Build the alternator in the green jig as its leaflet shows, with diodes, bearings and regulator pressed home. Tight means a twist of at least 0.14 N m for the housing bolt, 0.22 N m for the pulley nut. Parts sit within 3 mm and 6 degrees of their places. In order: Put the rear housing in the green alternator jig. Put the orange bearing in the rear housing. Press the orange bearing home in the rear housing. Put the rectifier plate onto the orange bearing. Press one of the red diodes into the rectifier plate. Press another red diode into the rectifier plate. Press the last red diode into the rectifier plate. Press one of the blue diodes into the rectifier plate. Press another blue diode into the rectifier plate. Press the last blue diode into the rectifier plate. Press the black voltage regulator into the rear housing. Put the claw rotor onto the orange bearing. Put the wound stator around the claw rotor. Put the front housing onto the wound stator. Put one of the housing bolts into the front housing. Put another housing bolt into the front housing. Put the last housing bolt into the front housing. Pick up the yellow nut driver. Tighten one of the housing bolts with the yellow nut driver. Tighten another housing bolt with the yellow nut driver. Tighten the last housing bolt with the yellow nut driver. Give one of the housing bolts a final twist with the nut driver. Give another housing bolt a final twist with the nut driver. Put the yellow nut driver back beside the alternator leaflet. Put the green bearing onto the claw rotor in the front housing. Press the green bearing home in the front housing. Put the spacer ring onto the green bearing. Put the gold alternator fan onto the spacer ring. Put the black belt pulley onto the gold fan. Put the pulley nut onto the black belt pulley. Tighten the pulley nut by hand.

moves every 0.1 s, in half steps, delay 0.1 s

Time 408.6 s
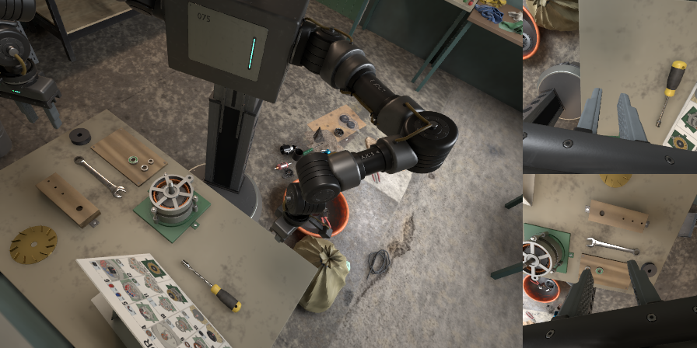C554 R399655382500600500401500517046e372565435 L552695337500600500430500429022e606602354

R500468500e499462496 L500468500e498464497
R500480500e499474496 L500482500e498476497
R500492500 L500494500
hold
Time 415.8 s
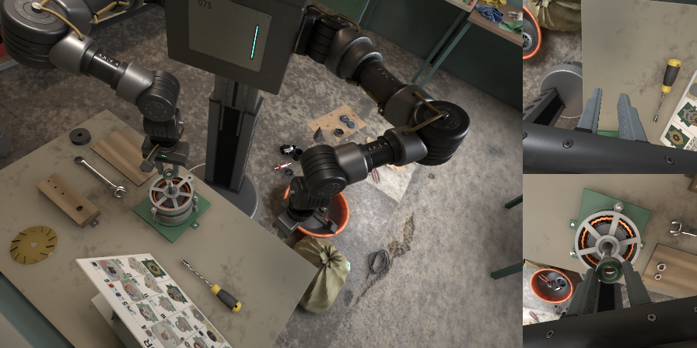C554 R469693377500600500401500511034e415598386 L553690337500600500430500429022e606597354

R500520500
R500520500
R500516500
R498510501
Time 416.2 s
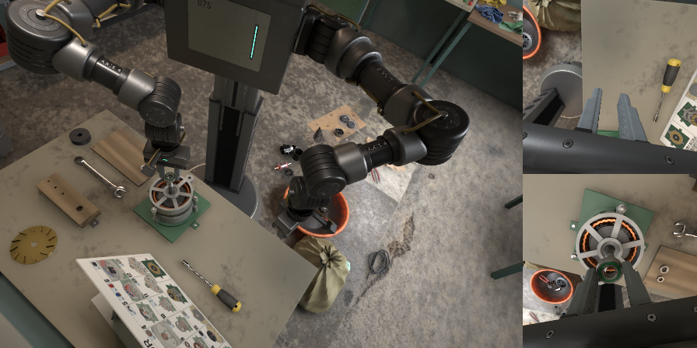C554 R470697377500600500401500511034e416601385 L552690337500600500429500429022e606597354

hold
hold
hold
R500504500
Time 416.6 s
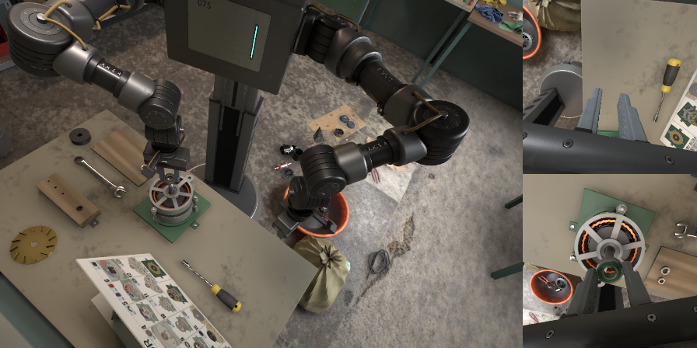C554 R469698377500600500401500511034e415602385 L552690337500600500430500429022e606597354

R502510499
R501512502498500501500
R500514500
R500520500
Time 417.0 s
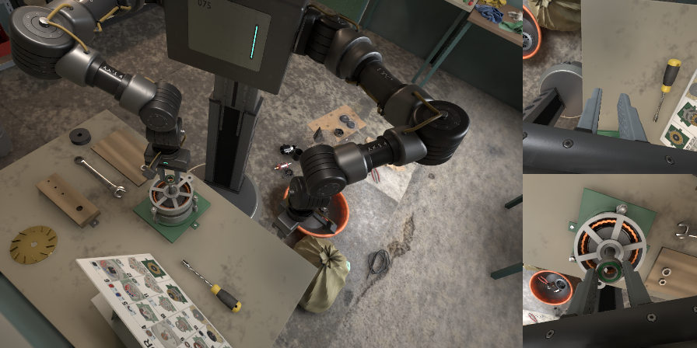C554 R469701377500600499401500511034e416603385 L552690337500600500430500429022e606597354

R500526500
R500534500
R500540500
R500542500
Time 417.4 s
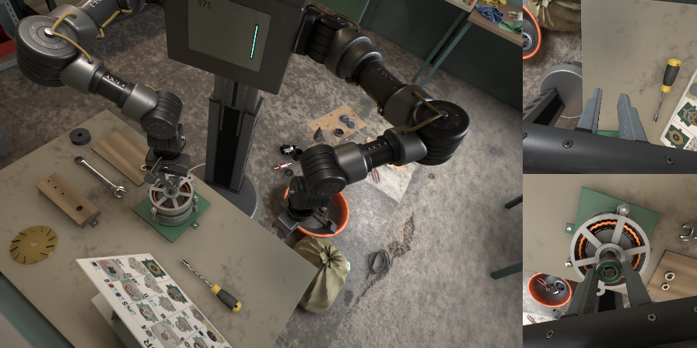C554 R470707377500600499401500511034e417609385 L552690337500600500430500429022e606597354

R500538500
R500528500
R498518501
R498514501
